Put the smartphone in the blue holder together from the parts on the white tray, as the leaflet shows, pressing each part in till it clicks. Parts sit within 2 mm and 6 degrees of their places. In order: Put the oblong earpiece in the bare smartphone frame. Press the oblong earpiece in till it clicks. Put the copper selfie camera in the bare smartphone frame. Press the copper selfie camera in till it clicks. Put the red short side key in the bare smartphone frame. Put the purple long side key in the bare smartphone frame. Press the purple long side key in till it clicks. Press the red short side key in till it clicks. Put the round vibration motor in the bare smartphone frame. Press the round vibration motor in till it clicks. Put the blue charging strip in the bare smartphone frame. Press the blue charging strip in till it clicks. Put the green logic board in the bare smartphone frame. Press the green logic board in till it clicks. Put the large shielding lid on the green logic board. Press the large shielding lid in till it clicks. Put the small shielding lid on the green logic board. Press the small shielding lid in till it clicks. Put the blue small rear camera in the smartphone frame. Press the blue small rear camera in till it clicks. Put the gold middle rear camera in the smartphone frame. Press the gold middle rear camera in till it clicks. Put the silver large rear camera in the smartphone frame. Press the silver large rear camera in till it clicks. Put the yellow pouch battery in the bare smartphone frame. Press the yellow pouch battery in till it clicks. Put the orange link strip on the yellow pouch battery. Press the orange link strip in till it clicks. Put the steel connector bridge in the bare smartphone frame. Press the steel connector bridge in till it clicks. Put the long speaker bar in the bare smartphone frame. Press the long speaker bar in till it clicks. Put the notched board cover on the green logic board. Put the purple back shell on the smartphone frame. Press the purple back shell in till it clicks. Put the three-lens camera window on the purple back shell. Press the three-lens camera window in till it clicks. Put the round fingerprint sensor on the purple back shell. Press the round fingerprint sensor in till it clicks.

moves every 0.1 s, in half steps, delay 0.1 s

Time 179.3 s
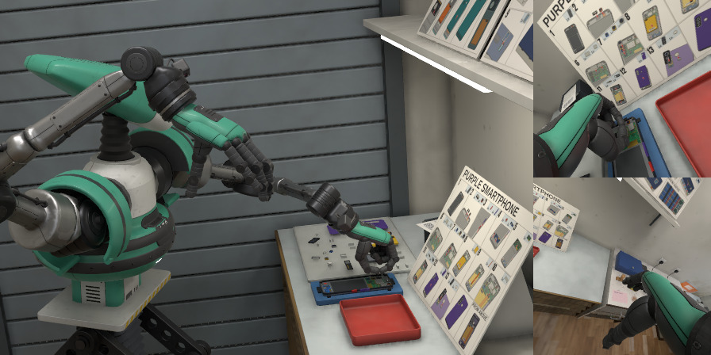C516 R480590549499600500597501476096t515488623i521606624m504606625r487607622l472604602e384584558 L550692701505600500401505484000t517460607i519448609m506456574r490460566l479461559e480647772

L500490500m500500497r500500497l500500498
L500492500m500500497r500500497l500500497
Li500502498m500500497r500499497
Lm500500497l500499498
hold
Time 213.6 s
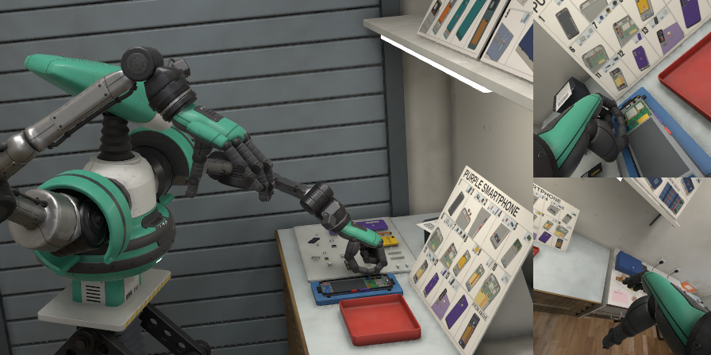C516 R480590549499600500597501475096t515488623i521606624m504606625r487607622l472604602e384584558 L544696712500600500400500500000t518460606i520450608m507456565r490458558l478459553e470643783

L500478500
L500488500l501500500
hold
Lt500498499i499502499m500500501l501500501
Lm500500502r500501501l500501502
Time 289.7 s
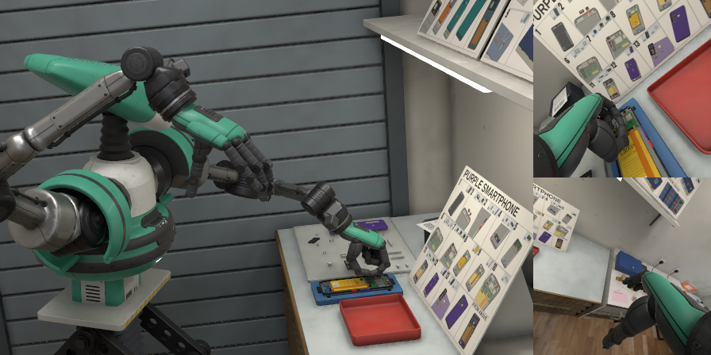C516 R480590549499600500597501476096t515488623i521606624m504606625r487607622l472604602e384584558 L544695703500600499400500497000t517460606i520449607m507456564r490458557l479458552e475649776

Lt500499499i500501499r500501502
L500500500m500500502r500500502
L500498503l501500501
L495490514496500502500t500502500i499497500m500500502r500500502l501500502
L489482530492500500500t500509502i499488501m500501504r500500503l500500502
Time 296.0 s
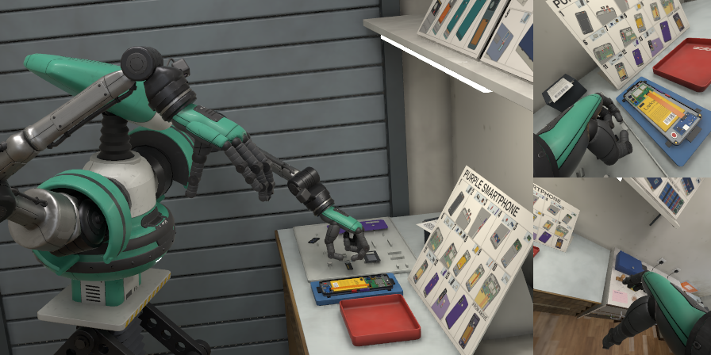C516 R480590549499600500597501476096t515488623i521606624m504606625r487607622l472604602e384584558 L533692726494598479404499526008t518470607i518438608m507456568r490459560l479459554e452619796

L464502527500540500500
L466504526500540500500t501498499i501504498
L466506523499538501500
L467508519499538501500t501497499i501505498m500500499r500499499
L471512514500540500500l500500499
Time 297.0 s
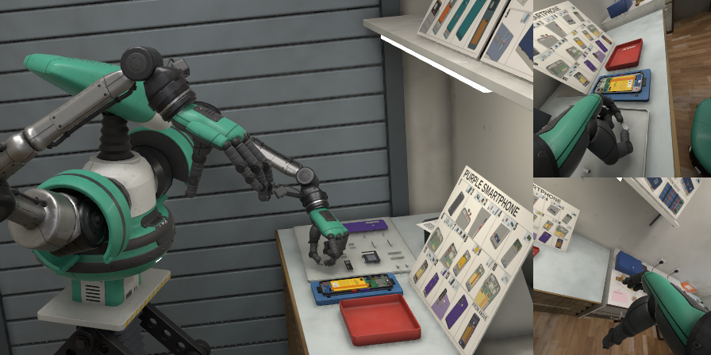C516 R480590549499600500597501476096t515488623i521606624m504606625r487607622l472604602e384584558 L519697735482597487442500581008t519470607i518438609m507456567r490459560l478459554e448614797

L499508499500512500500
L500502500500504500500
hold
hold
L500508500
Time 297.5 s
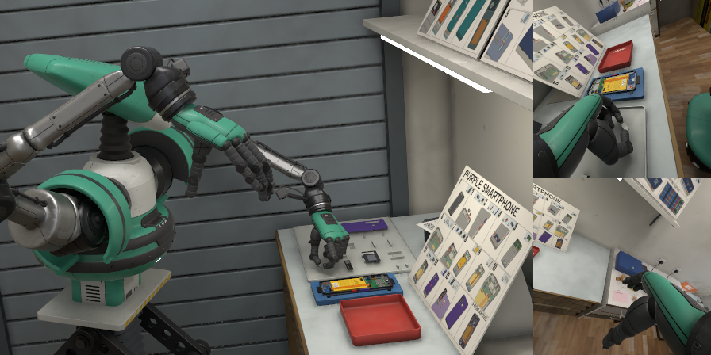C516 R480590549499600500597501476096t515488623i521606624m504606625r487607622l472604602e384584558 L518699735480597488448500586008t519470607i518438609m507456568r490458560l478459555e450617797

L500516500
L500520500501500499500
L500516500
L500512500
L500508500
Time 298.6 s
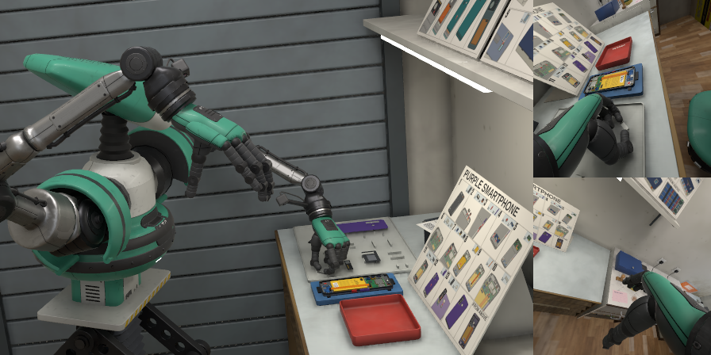C516 R480590549499600500597501476096t515488623i521606624m504606625r487607622l472604602e384584558 L518702735481598488448500586008t519470607i518438608m507456568r490458560l478459555e451619797

Lt500502500i500498500
Lt500503501i500497500
Lt500504501i500497500
Lt499506501i499496500
hold
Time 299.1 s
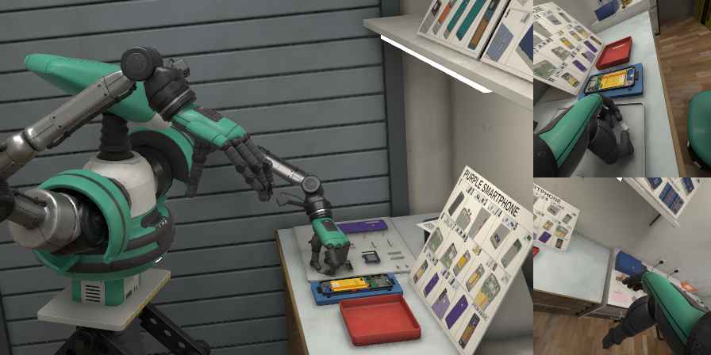C516 R480590549499600500597501475096t515488623i521606624m504606625r487607622l472604602e384584558 L519703735481598489448500586012t519472607i518435608m507456568r490458560l478459555e451619797

Lt499505501
Lt500504501
L500500500
L499496501t498500500m500501507r500501506l501502505
L499490501t498499499i500502499m500501506
L501484501t499496498i501504498m500500502r500500501l500500501
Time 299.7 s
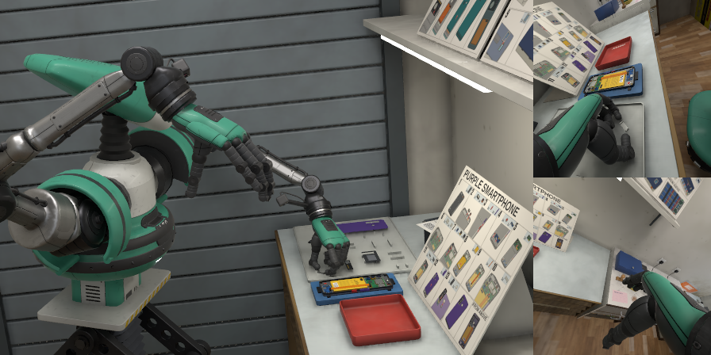C516 R480590549499600500597501476096t515488623i521606624m504606625r487607622l472604602e384584558 L518702735481598489448500586017t517477607i517433608m507457572r490459564l479461558e451619797

L500480500t500497500i500499500m500499501r500500501l500500501
L500478500
L500482500t500500501
hold
hold
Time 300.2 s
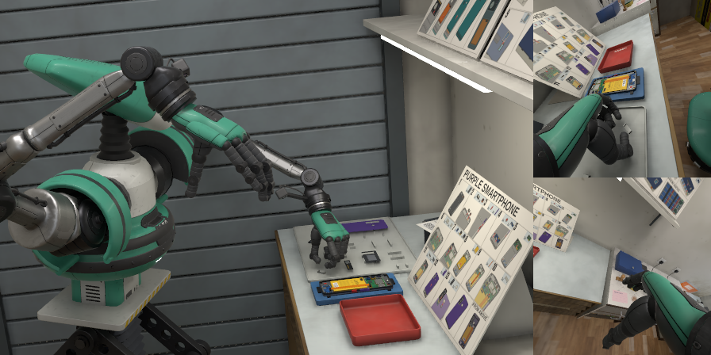C516 R480590549499600500597501475096t515488623i521606624m504606625r487607622l472604602e384584558 L518698735481598489448500586014t517474607i517432608m507456574r490459566l479461560e450617797

L500500500
hold
L500500500499494501500
L500504500496482504500
L499506501496474507500
L499506501496472507500
L499506501495470506500
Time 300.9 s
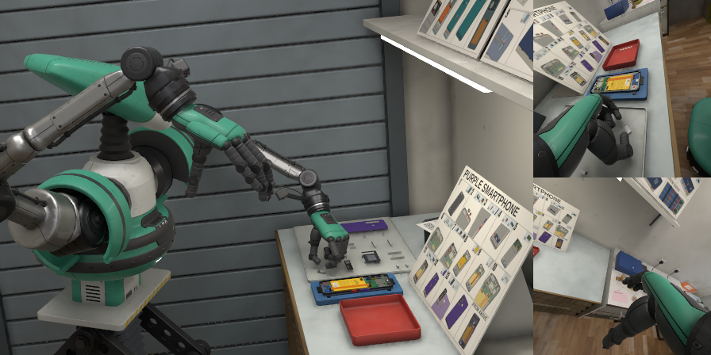C516 R480590549499600500597501476096t515488623i521606624m504606625r487607622l472604602e384584558 L519699735480597485440500580015t517474607i517432608m507456574r490459566l479461560e449616797

L499506501493470507500
L500508500495476506500
L499510499
L499512499
L500512500
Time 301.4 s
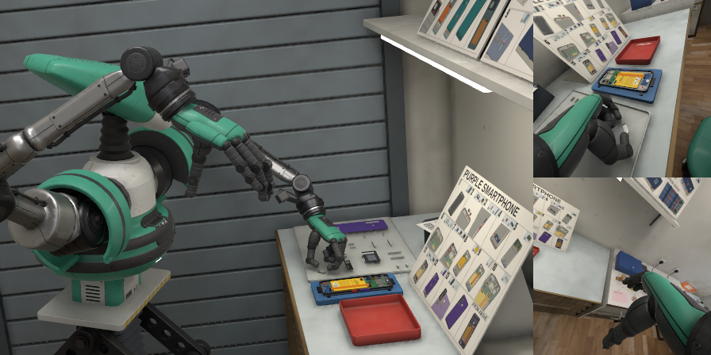C516 R480590549499600500597501475096t515488623i521606624m504606625r487607622l472604602e384584558 L518701735479595477424499566015t517474607i517432608m507456574r490459566l479461560e447613797

L500510500
L500506500
L500504500
hold
hold
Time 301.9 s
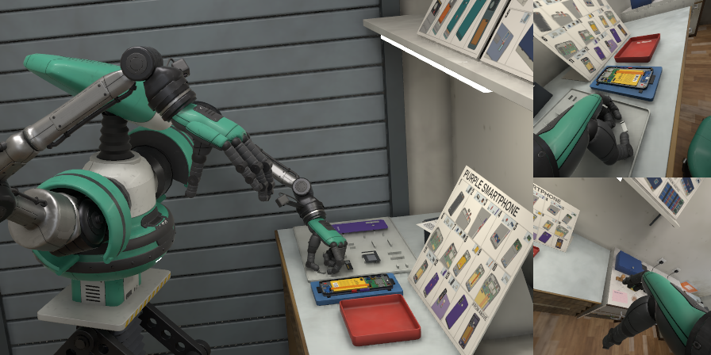C516 R480590549499600500597501476096t515488623i521606624m504606625r487607622l472604602e384584558 L518703735479595477425500566015t517474606i517432608m507456574r490459566l479461560e448614797

hold
Lt500495500i500505500
hold
Li501505500
Li501505500
Li501505500
Lt500502500i500501500
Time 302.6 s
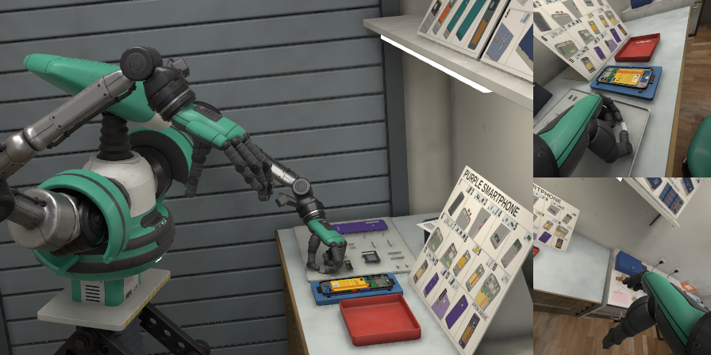C516 R480590549499600500597501476096t515488623i521606624m504606625r487607622l472604602e384584558 L518703735479595477425499566008t518470606i518438608m507456574r490459566l479461560e448614797

Lt500499499i500502498m500500499r500500499l500499499
Lt500497499i500503498m500500497r500500497l501500497
L500498500t500495499i500504499l501500497
L500496500t500497499m500500497r500500497l501500497
L500492500i501504498m500500497r500500497l500500497
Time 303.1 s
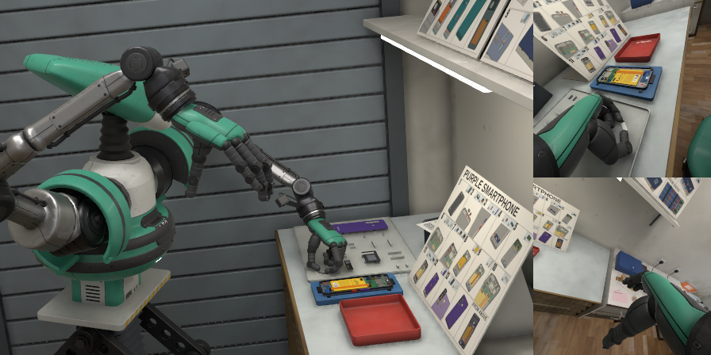C516 R480590549499600500597501476096t515488623i521606624m504606625r487607622l472604602e384584558 L518703735479595477425499566008t518470607i518438608m507456571r490459563l479461557e448614797

L500488500t500499498i501503498m500500497
L500484500m500500497r500499498l500499499
L499482499t500499499m500500499
L499484499503502497500
L500490500507504493500
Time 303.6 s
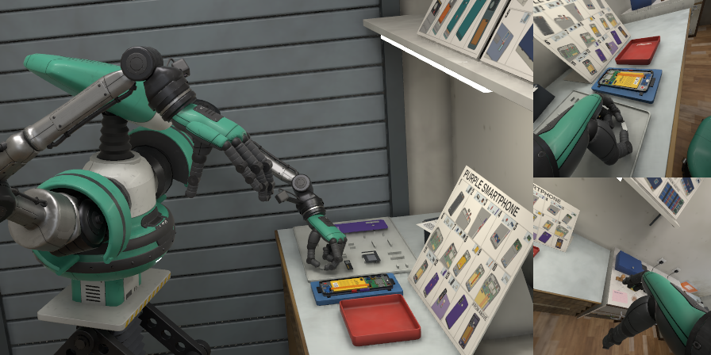C516 R480590549499600500597501475096t515488623i521606624m504606625r487607622l472604602e384584558 L518700735479595477425500566008t518470606i518438608m507456567r490459560l479460554e447613797

L500494497514508488500
L498494496518512484500e494492500
L497494497522514479500
L499492499522516476500
L497494500522516476500
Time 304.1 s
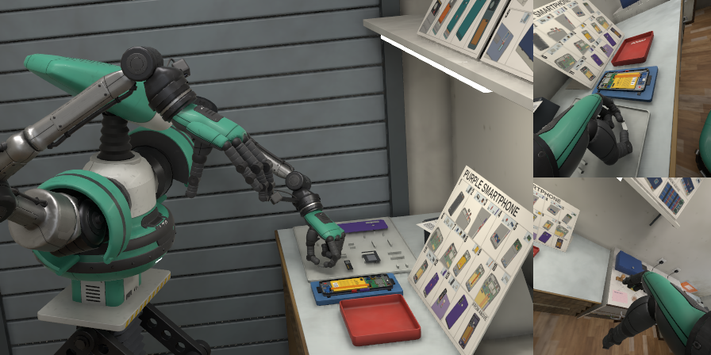C516 R480590549499600500597501475096t515488623i521606624m504606625r487607622l472604602e384584558 L518698735489599490430500571008t518470607i518439608m507456567r490459560l479460554e446610797

L500494500522516476500
L500498500520516475500
L501498501521516474500
L500500503519514474500
L501500501519514474500
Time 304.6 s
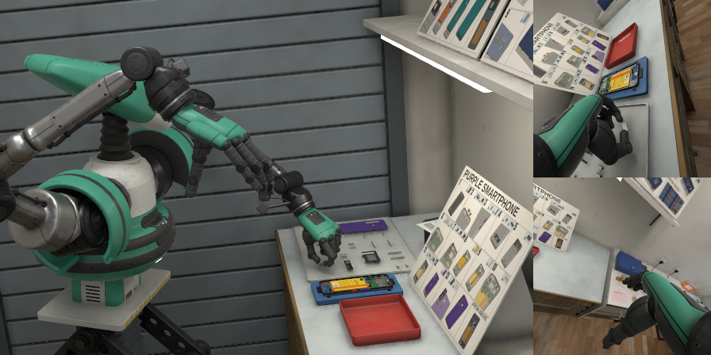C516 R480590549499600500597501475096t515488623i521606624m504606625r487607622l472604602e384584558 L519697736511599509441499581008t518470607i518439608m507456567r490459560l479460554e445605797

L500500503517516472500
L500500503517516472500
L500502506517516472500
L502502504516516471500
L500504503514516470500
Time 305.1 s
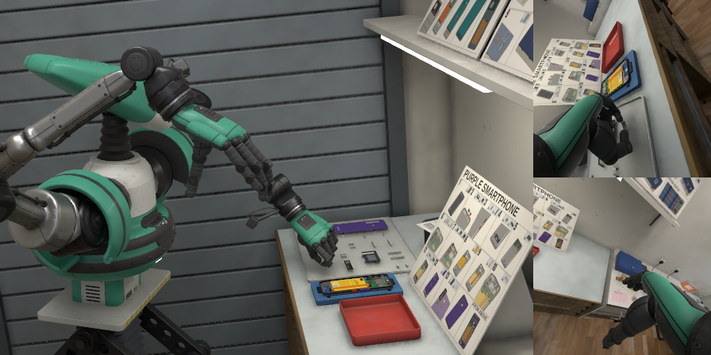C516 R480590549499600500597501476096t515488623i521606624m504606625r487607622l472604602e384584558 L520697737536591520452499588008t518470607i518439608m507456567r490459560l479460554e442605797

L500504503514516470500
L500504503514516470500
L500504503514516470500
L500506503511516470500
L497506503510516468500
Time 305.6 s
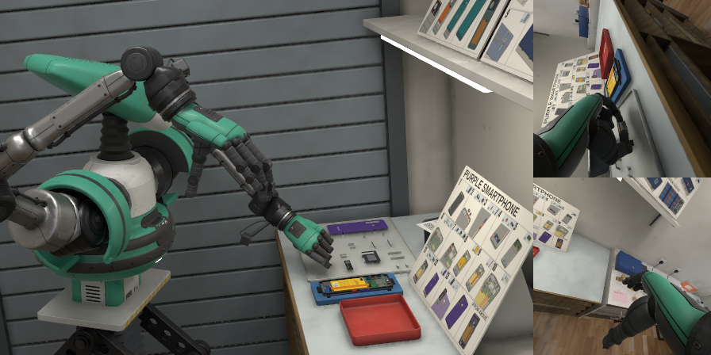C516 R480590549499600500597501476096t515488623i521606624m504606625r487607622l472604602e384584558 L521698738561576523464499593008t518470607i518439608m507456567r490459560l479460554e436611799

L497506503510514471500
L499506501507510477500
L499504501505508486500
L500502500
hold
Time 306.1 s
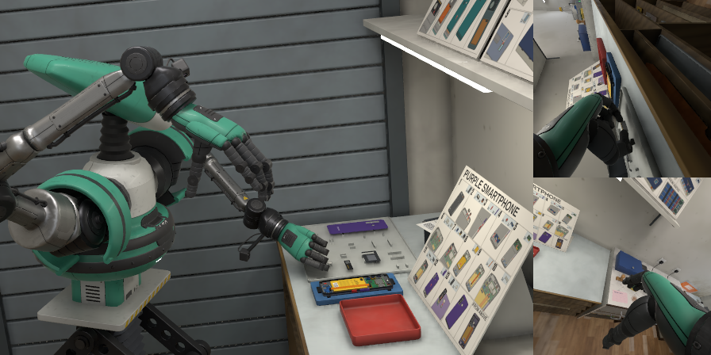C516 R480590549499600500597501476096t515488623i521606624m504606625r487607622l472604602e384584558 L522698738578560521475500597008t518470607i518439608m507456567r490459560l479460554e431618800

hold
hold
L499504499
L499508499
L500510500
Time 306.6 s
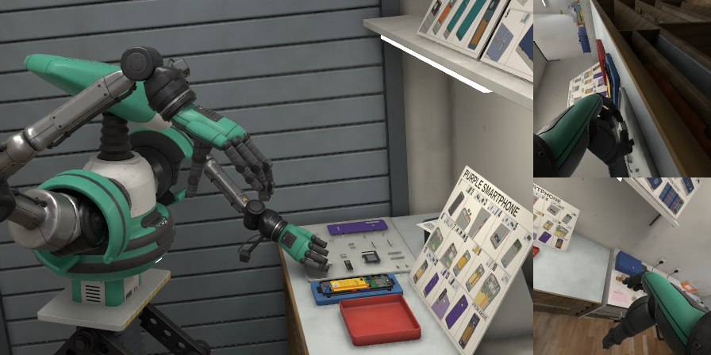C516 R480590549499600500597501476096t515488623i521606624m504606625r487607622l472604602e384584558 L521699738578559520475499597008t518470607i518439608m507456567r490459560l479460554e431618800

L500508500
L499506501
L499504501
hold
L501502501
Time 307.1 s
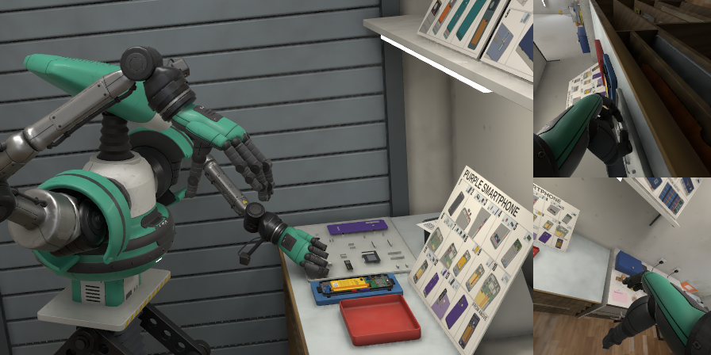C516 R480590549499600500597501475096t515488623i521606624m504606625r487607622l472604602e384584558 L521700738578559520475499597008t518470607i518439608m507456567r490459560l479460554e432619800

Lt500498498
Lt500497498i500504499m500500499
Lr499499499l500499499
L499502501m500500498r499499498
L497502500i501505498l500499498
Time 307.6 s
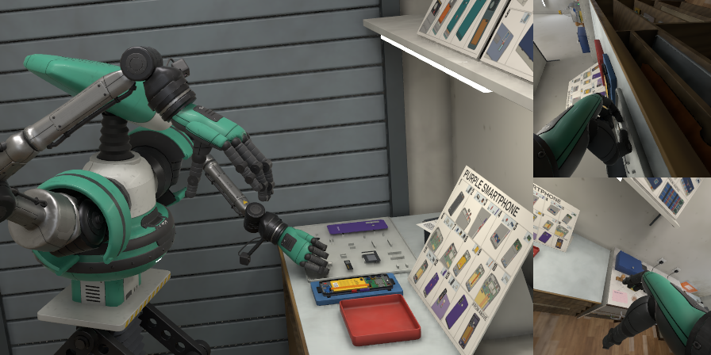C516 R480590549499600500597501476096t515488623i521606624m504606625r487607622l472604602e384584558 L521701738578559520475499597008t517469607i518438608m507456567r490458559l479459554e432619800

L496502499m500500498
L496502499
L496502499
L496502499
L496500499
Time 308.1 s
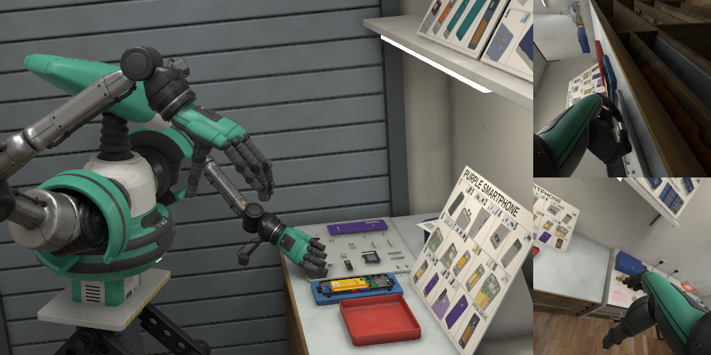C516 R480590549499600500597501476096t515488623i521606624m504606625r487607622l472604602e384584558 L521701738578559520475499597007t517469607i518438608m507456564r490458558l478459552e432619800

L494500497
L494502497
L493502499t501499498i501504498m500500501
L493502499t501499499m500500502r500500501l500501501
hold
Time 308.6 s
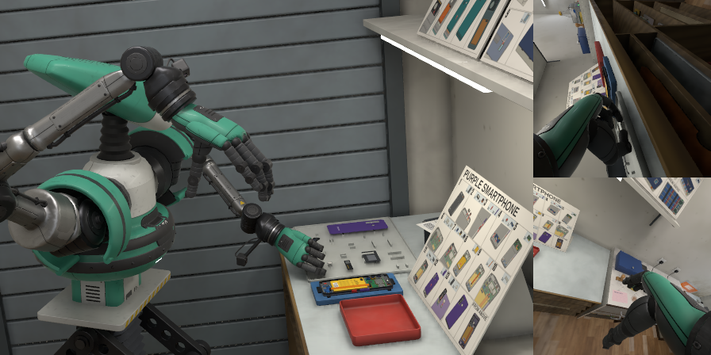C516 R480590549499600500597501475096t515488623i521606624m504606625r487607622l472604602e384584558 L519701737578559520475499597007t517469606i518438609m507456565r490458558l478459552e431619800

hold
L500500500t500498499i500505498
Lm500500499r500500499
Li501506497l501499499
Lt501499499i501504498
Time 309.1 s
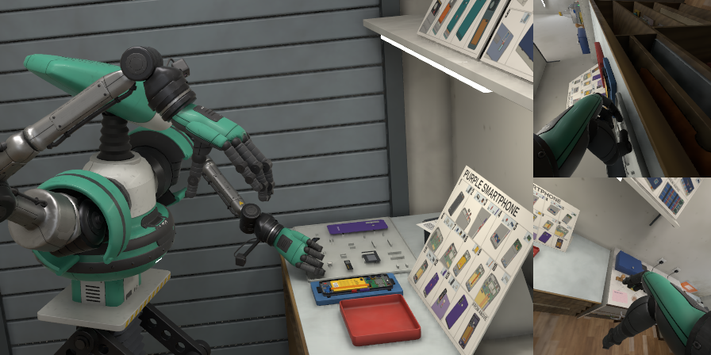C516 R480590549499600500597501476096t515488623i521606624m504606625r487607622l472604602e384584558 L519701737578559520475499597007t517469606i518438609m507456566r490458558l478460553e431619800

Lt500499500i500501500r500500501l500500501
Lt500501500i500499500m500500501r500500501l500501501
Lt500502500i500498500
Lt500503501i500498500
L500500500t500503500i499496499m500500503r500500502l500500502
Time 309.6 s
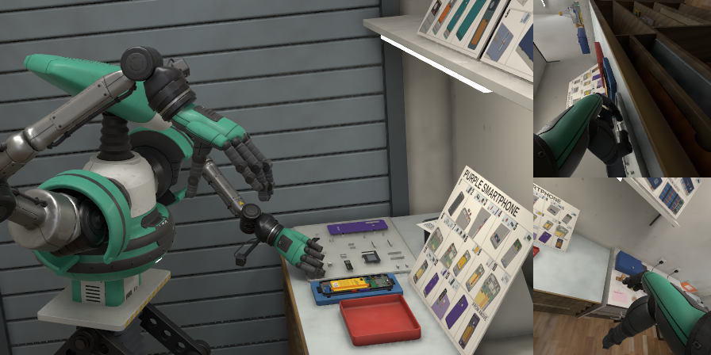C516 R480590549499600500597501476096t515488623i521606624m504606625r487607622l472604602e384584558 L519701737578559520475499597010t517471606i518436609m507456566r490458559l478460554e431619800

Lm500501504
hold
Lr500500502l500500501
L500494500r500501501
L500488500r500501501
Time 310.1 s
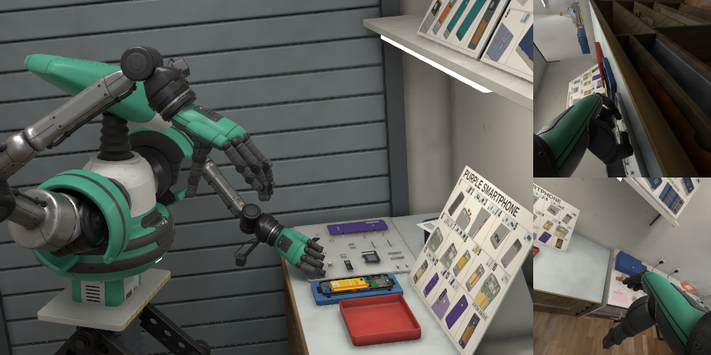C516 R480590549499600500597501475096t515488623i521606624m504606625r487607622l472604602e384584558 L519701737578559520475499597013t517473606i517433608m507457570r490458562l478460556e431619800

L500482500m500500502r500501501l501500501
L500478500m500500503r500500502l501500502
L500474500r500500502
L499476499m499499502r500500502
L499484501499500507500l500501501
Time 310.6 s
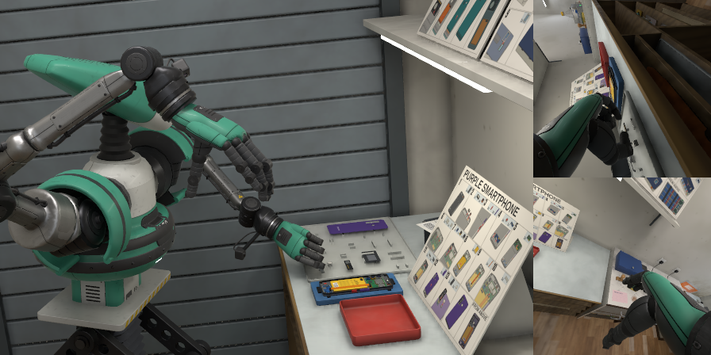C516 R480590549499600500597501475096t515488623i521606624m504606625r487607622l472604602e384584558 L519696737578559520475499597013t517473606i517433608m507457573r490459564l478460558e429617800

L499490501496500516500r500501501
L501494501493500526500r500501501
L501496501492500533500l501500501
L501498499490502534500
L501496499492502533500
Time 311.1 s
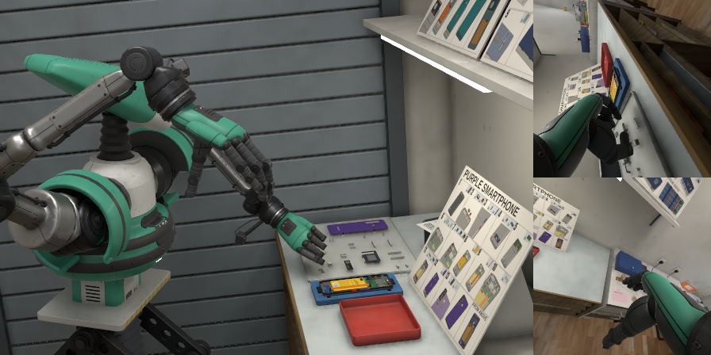C516 R480590549499600500597501475096t515488623i521606624m504606625r487607622l472604602e384584558 L518694737565574517475499597014t517473606i517433608m506456574r490460566l479461559e432608799

L503496500492500533500
L501496501492500533500
L503498500490500534500
L504500498490502534500
L504502498490502537500e578434433
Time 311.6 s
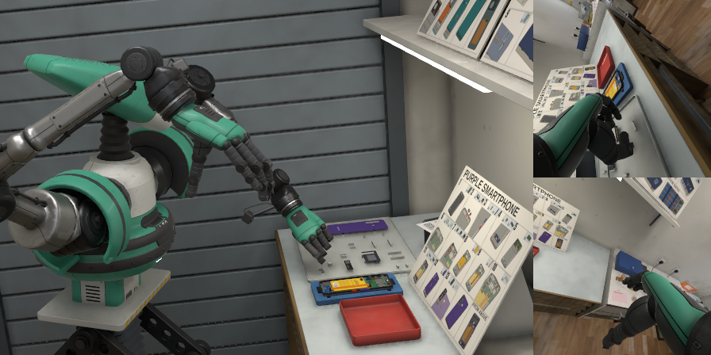C516 R480590549499600500597501475096t515488623i521606624m504606625r487607622l472604602e384584558 L518694737541591511476500597014t517473606i517433608m506456574r490460566l479461559e446590791

L506500500490502537500
L506500500490500537500
L504502501490500537500
L504502501492502533500
L504502501494502527500
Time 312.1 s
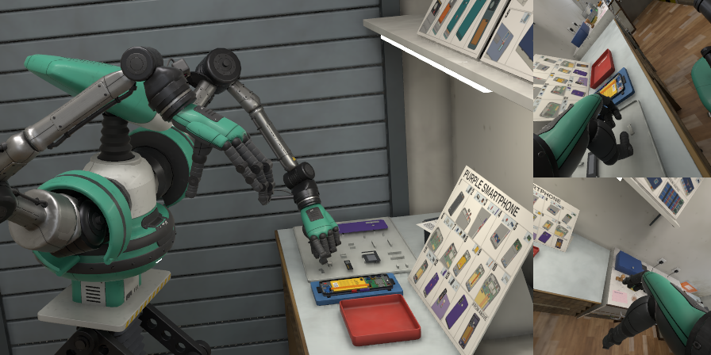C516 R480590549499600500597501475096t515488623i521606624m504606625r487607622l472604602e384584558 L518695737510599502477500597014t517473606i517433608m506456574r490460566l479461559e465578774

L501500501495500517500
hold
hold
L499500501
hold
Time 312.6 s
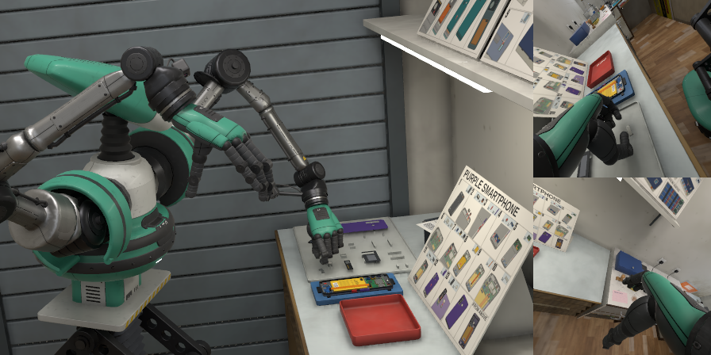C516 R480590549499600500597501475096t515488623i521606624m504606625r487607622l472604602e384584558 L518695737500600500477500597014t517473606i517433608m506456574r490460566l479461559e471578769

hold
hold
L500500500
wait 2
L501514501501498501500e502516515
L504528501e503530527
L506532503500498500500
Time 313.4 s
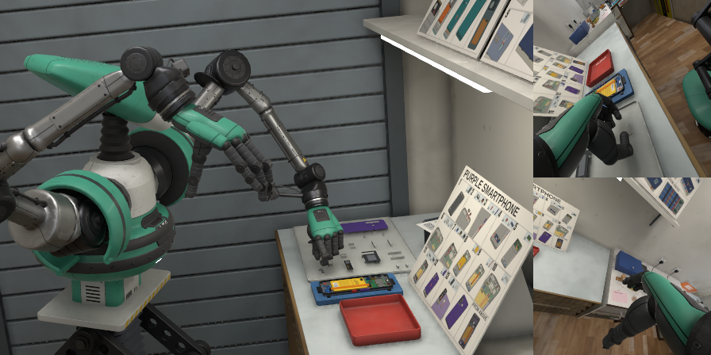C516 R480590549499600500597501476096t515488623i521606624m504606625r487607622l472604602e384584558 L518697737499600500477500597014t517473606i517433608m506456574r490460566l479461559e471579770

L503526503500496500500
L501518501
L501512499
hold
hold
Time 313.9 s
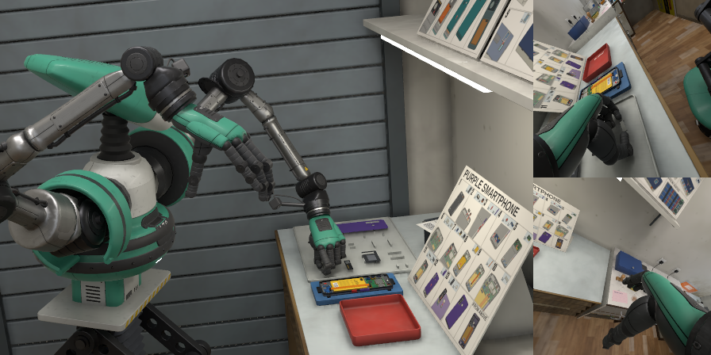C516 R480590549499600500597501475096t515488623i521606624m504606625r487607622l472604602e384584558 L519702737499600500475500597014t517473606i517433608m506456574r490460566l479461559e473584773

L500500503
hold
Lt500497500i500503500
Lt500495500i501505500
hold
Li501505500
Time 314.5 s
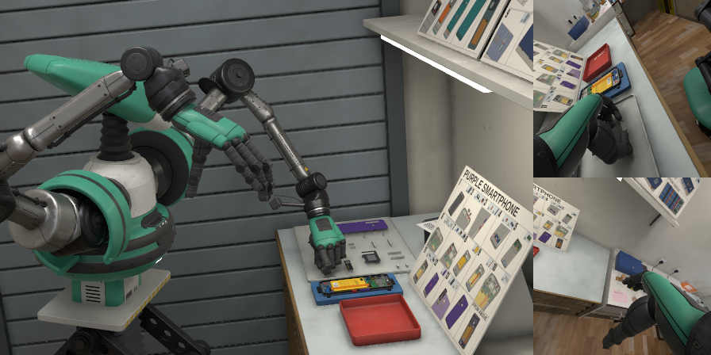C516 R480590549499600500597501475096t515488623i521606624m504606625r487607622l472604602e384584558 L519702737499600500475500597010t517471606i517435608m506456574r490460566l479461559e473585773

Lt500503500i500501500
Lt500501499i500502499m500500499r500499499l500500499
Lt500498498i500503498m500500497r500500497l500500497
L500498500i500504498
L500494500t500497499m500500497r500500497l501500497
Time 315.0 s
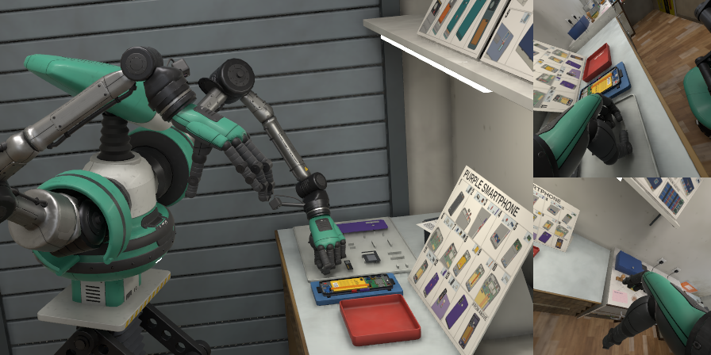C516 R480590549499600500597501476096t515488623i521606624m504606625r487607622l472604602e384584558 L519703737499600500475500597008t517470606i518438607m506456572r490460565l479461558e473585773

L499488499m500500497r500500497
L499484499i501504499m500500497r500500497l500500498
L500478500m500500497r500500497l500500498
L500478500
L500484500m501500497r500499498l500499498
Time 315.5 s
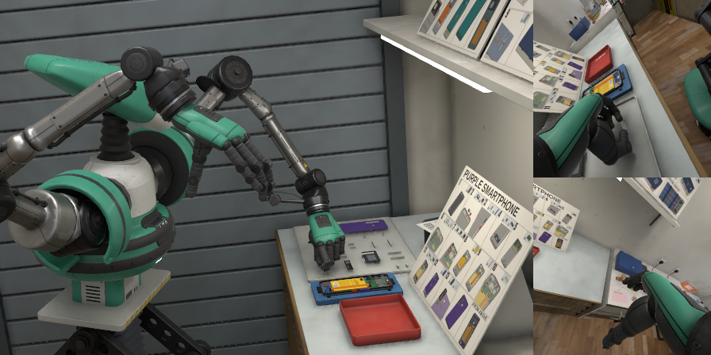C516 R480590549499600500597501476096t515488623i521606624m504606625r487607622l472604602e384584558 L519699737499600500475500597007t517469606i518438608m506456568r490460560l479460554e471582773

hold
hold
Lm500499499r500498499l500499499
L501496499
L505480491500502500500
L513462480500506500500e494478486
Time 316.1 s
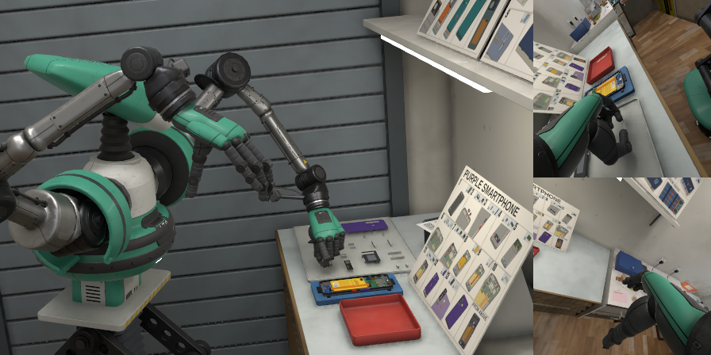C516 R480590549499600500597501476096t515488623i521606624m504606625r487607622l472604602e384584558 L519697737499600500475500597008t517469606i518438608m507455564r490458557l478459552e470581772

L529458456500508500500e504490487
L546468434500510500500e518506489
L554482420500512500500e535524488
L558490418500512500500e543532485
L560496416499512499500e547538481
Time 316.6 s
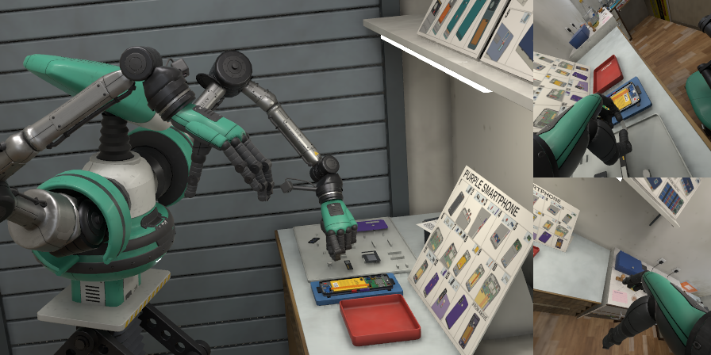C516 R480590549499600500597501475096t515488623i521606624m504606625r487607622l472604602e384584558 L528690725499600500482499598008t517469606i518438608m507455564r490458557l478459552e474580768

L560502417499512499500e551546476
L553510421499512499500e551550474
L548518430499510499500e547550472
L533528452499508499500e538546476
L520532472499506499500
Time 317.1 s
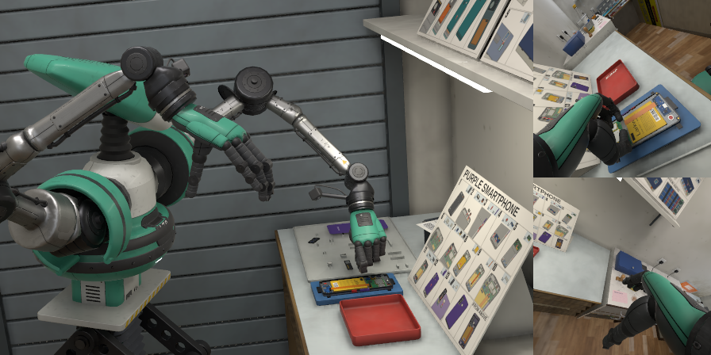C516 R480590549499600500597501475096t515488623i521606624m504606625r487607622l472604602e384584558 L542691705499600500493499600008t517469606i518438608m507455564r490458557l478459552e487591761

L507522490
hold
hold
hold
L501506501
